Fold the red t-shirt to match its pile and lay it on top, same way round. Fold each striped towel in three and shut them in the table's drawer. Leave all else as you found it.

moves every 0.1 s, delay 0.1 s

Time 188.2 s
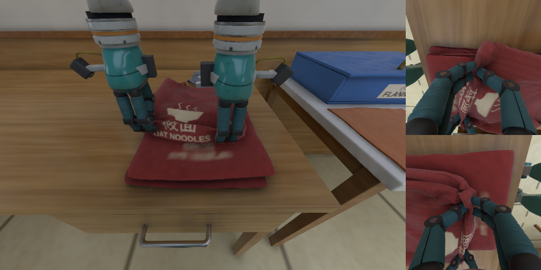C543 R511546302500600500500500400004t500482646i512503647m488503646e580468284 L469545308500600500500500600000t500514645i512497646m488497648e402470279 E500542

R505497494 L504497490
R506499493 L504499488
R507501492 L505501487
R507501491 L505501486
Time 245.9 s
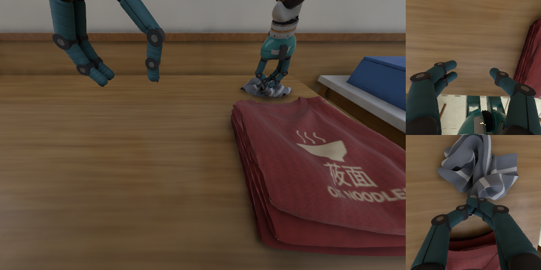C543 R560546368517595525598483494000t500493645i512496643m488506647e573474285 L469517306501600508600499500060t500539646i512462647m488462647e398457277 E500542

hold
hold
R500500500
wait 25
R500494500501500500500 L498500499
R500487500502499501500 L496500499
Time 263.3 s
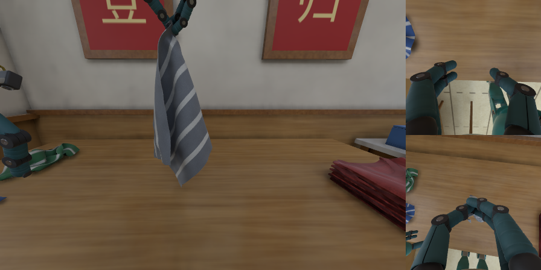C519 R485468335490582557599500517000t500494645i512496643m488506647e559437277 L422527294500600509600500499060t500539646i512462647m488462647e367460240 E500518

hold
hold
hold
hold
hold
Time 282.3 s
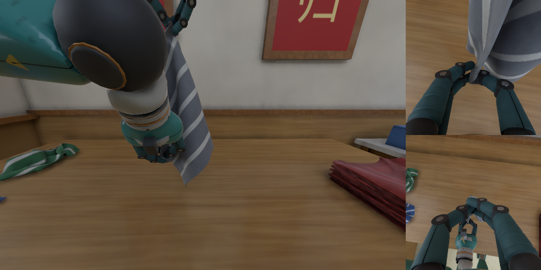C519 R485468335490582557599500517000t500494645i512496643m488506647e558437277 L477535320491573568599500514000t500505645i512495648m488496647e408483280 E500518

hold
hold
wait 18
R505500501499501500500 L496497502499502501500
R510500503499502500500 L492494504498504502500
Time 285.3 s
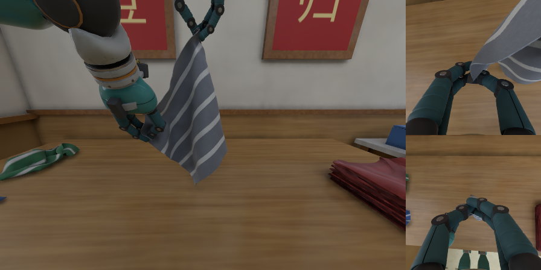C519 R501469340494585552600504506000t500494645i512496643m488506647e567439277 L466524328497579561599513489000t500505645i512495648m488496646e397470274 E500518

R523507509497505501500 L492479516495512506500
R523507510497505501500 L494477516495513507500
R522508509497506501500 L497477516495514507500
R521510509496506501500 L499477517494515508500
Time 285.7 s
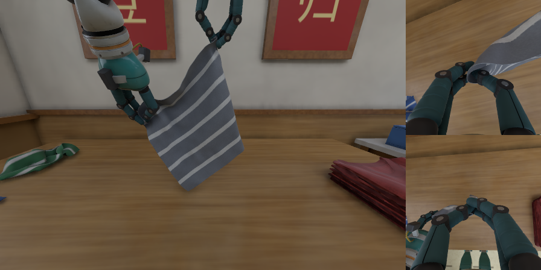C519 R511472343496587549600506498000t500494645i512496643m488506647e573441277 L463514335499583556593521470000t500504645i512495648m488497646e394463272 E500518

R519512509496506502500 L500477517494515508500
R519514510496506502500 L500476517494515508500
R518516509497506501500 L500477517495514507500
R516515509497506501500 L501477516495514507500t500475484
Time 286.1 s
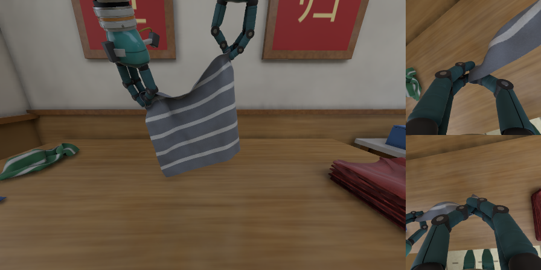C519 R519478347498590544599508489000t500494645i512496643m488506647e577444277 L463504342501588548581527448000t500504645i512495648m488497646e398457273 E500518

R515515508497505501500 L500478515495513507500
R513516507497505501500 L501480514495512506500
R512515507498504501500 L501483513496510505500
R510513506498504501500 L501484512497509505500
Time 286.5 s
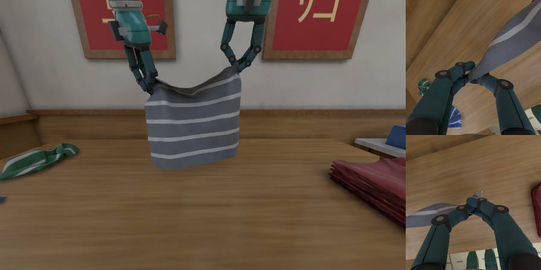C519 R526485350500592540598509481000t500494645i512496643m488506647e579447278 L463495348501591541567530432000t500504645i512495648m488497646e405453276 E500518

R508511505498503501500 L501486510498508504500
R506509504498503501500 L500489508498506503500
R503506502 L500494505499503502500
R501502501
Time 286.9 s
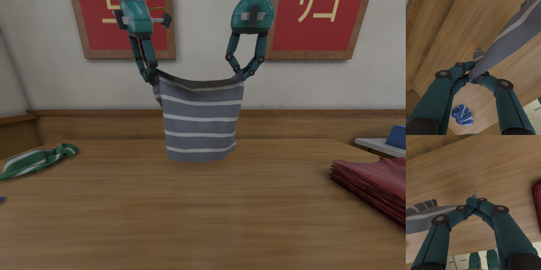C519 R529490352500593537597509476000t500494645i512496643m488506647e580450279 L463490352500593538558531425000t500504644i512495648m488497646e411450278 E500518

L500500500
L500500500500500500500
hold
hold
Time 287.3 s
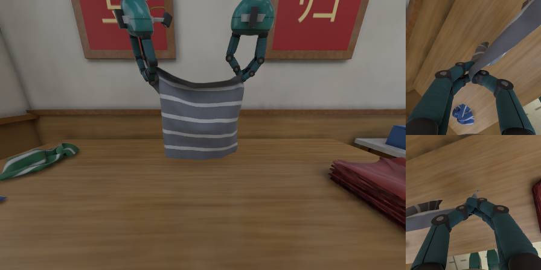C519 R529490352500593537597509476000t500494645i512496643m488506647e580450279 L463490352500593538558531425000t500504644i512495648m488497646e411450278 E500518

hold
hold
hold
hold
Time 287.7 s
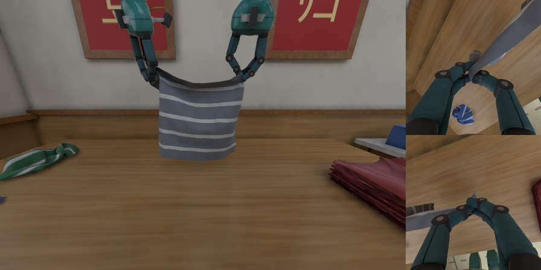C519 R529490352500593537597509476000t500494645i512496643m488506647e580450279 L463490352500593538558531425000t500504644i512495648m488497646e411450278 E500518

hold
hold
hold
hold
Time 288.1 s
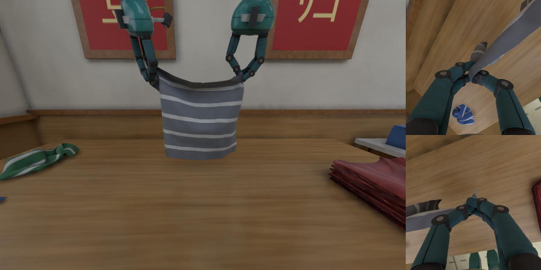C519 R529490352500593537597509476000t500494645i512496643m488506647e580450279 L463490352500593538558531425000t500504644i512495648m488497646e411450278 E500518

hold
hold
hold
hold
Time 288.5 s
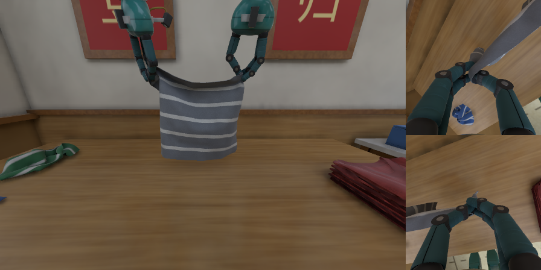C519 R529490352500593537597509476000t500494645i512496643m488506647e580450279 L463490352500593538558531425000t500504644i512495648m488497646e411450278 E500518

hold
hold
hold
hold
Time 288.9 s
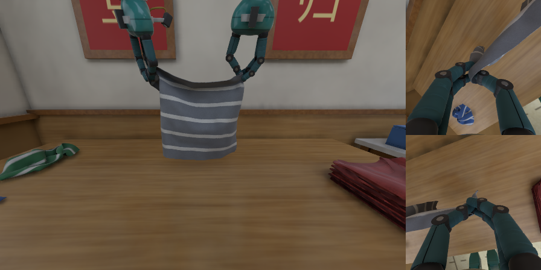C519 R529490352500593537597509476000t500494645i512496643m488506647e580450279 L463490352500593538558531425000t500504644i512495648m488497646e411450278 E500518

hold
hold
hold
hold
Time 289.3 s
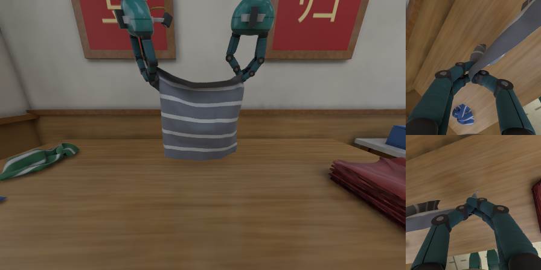C519 R529490352500593537597509476000t500494645i512496643m488506647e580450279 L463490352500593538558531425000t500504644i512495648m488497646e411450278 E500518

hold
hold
hold
hold
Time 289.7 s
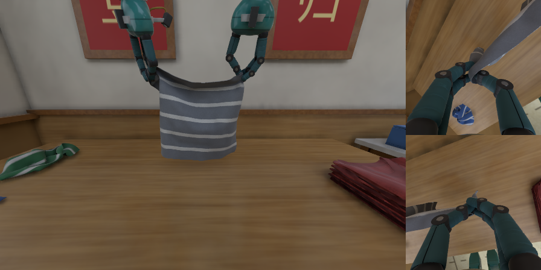C519 R529490352500593537597509476000t500494645i512496643m488506647e580450279 L463490352500593538558531425000t500504644i512495648m488497646e411450278 E500518

hold
hold
hold
hold
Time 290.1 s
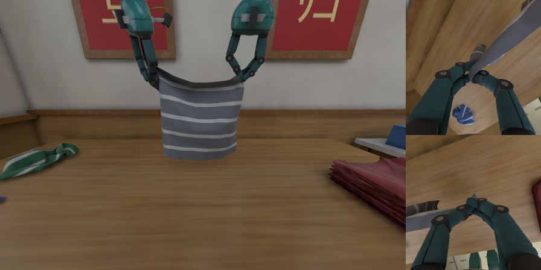C519 R529490352500593537597509476000t500494645i512496643m488506647e580450279 L463490352500593538558531425000t500504644i512495648m488497646e411450278 E500518

hold
hold
hold
hold
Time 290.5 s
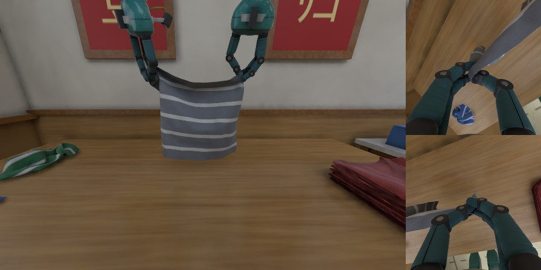C519 R529490352500593537597509476000t500494645i512496643m488506647e580450279 L463490352500593538558531425000t500504644i512495648m488497646e411450278 E500518

hold
hold
hold
hold
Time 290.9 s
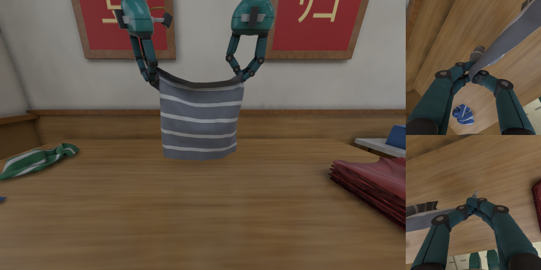C519 R529490352500593537597509476000t500494645i512496643m488506647e580450279 L463490352500593538558531425000t500504644i512495648m488497646e411450278 E500518

hold
hold
hold
hold
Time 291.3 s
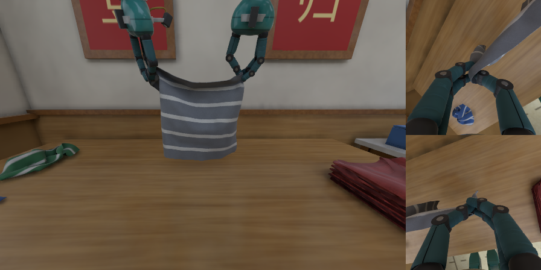C519 R529490352500593537597509476000t500494645i512496643m488506647e580450279 L463490352500593538558531425000t500504644i512495648m488497646e411450278 E500518

hold
hold
hold
hold
hold
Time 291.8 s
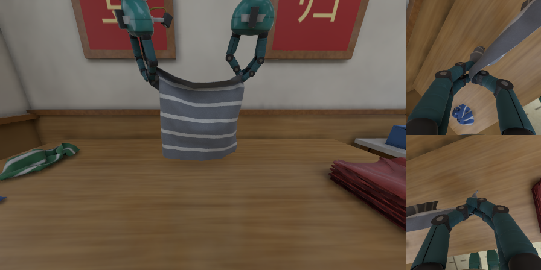C519 R529490352500593537597509476000t500494645i512496643m488506647e580450279 L463490352500593538558531425000t500504644i512495648m488497646e411450278 E500518

hold
hold
hold
hold
hold
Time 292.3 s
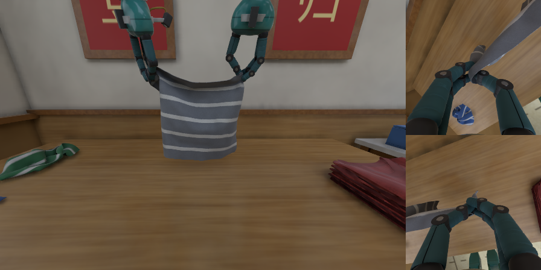C519 R529490352500593537597509476000t500494645i512496643m488506647e580450279 L463490352500593538558531425000t500504644i512495648m488497646e411450278 E500518

hold
hold
hold
hold
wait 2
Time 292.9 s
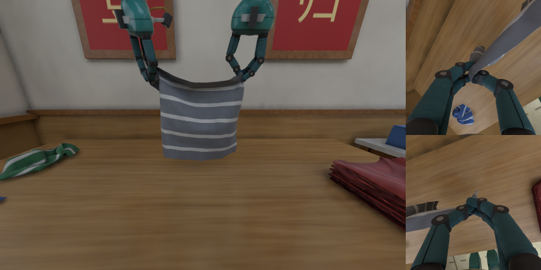C519 R529490352500593537597509476000t500494645i512496643m488506647e580450279 L463490352500593538558531425000t500504644i512495648m488497646e411450278 E500518

hold
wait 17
R500501501 L500502501499500503500
R500504503 L500504503499498506500
R500506506 L501505505499497508500
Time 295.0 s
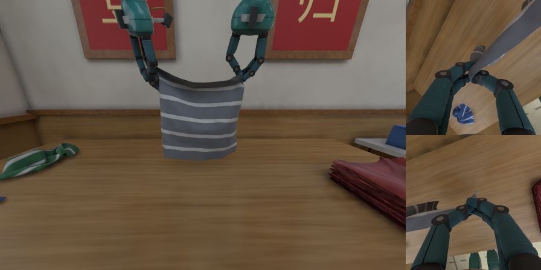C519 R529490352500593537597509476000t500494645i512496643m488506647e580451279 L463490352498593537558531425000t500504644i512495648m488497646e412450278 E500518

R501507507 L500506507499497510500
R501508507 L500508508498496512500
R500509507 L501510508498495514500
R500510509 L501510509498495515500
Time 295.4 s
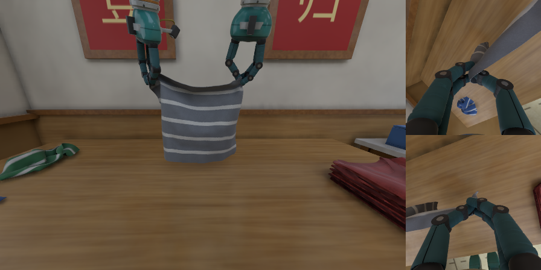C519 R529493355500593537597509476000t500494645i512496643m488506647e579452280 L463493355483592535557538427000t500504644i512495648m488497646e421450281 E500518

R501510509 L501510509498495515500
R501510509 L500511509498495514500m500520489
R500508508 L500510508499496514500
R500507508501500501500 L500509508499496513500
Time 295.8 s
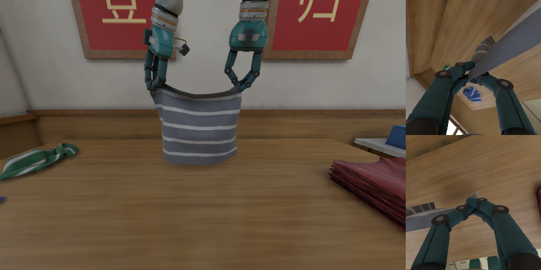C519 R530497358500593537597509476000t500494645i512496643m488506647e576455281 L463497358462587530553547430000t500504644i512495648m488497646e437452284 E500518

R500507507 L501508507499496512500
R500507505 L501507506499497510500
R500505504 L500505504499498507500
L499502502500499504500
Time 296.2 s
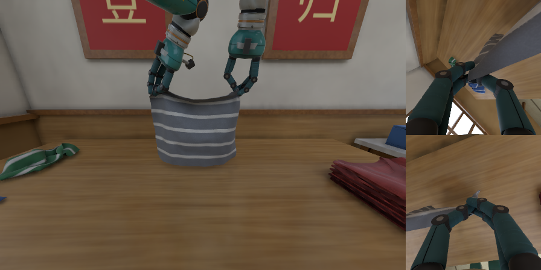C519 R530500361500593538597510476000t500494645i512496643m488506647e575457281 L462501361446580526548555432000t500504644i512495648m488497646e454457284 E500518

hold
hold
R500500500
hold
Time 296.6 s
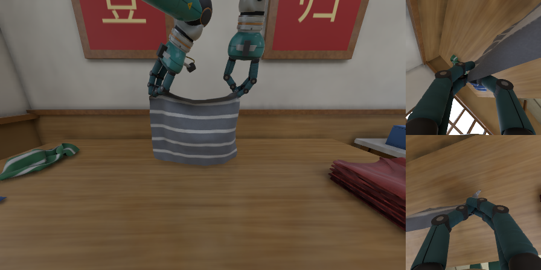C519 R530501362500593538597510476000t500494645i512496643m488506647e575457282 L462501362442578525547557432000t500503644i512495648m488497646e457459283 E500518

hold
hold
hold
hold
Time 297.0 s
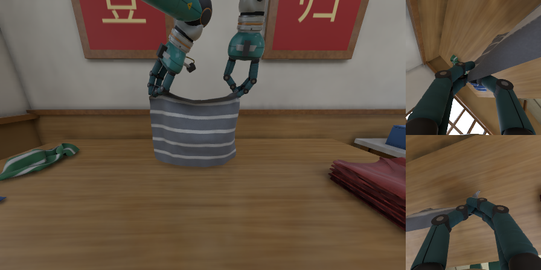C519 R530501362500593538597510476000t500494645i512496643m488506647e575457282 L462501362443578525547557432000t500503644i512495648m488497646e457459283 E500518

hold
hold
hold
hold
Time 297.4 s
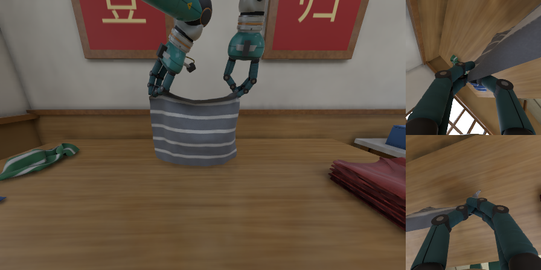C519 R530501362500593538597510476000t500494645i512496643m488506647e575457282 L462501362443578525547557432000t500503644i512495648m488497646e457459283 E500518

hold
hold
hold
hold
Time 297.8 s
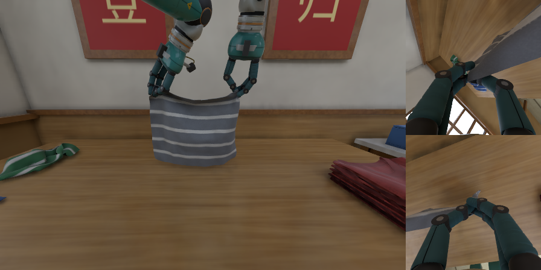C519 R530501362500593538597510476000t500494645i512496643m488506647e575457282 L462501362443578525547557432000t500503644i512495648m488497646e457459283 E500518

hold
hold
hold
hold
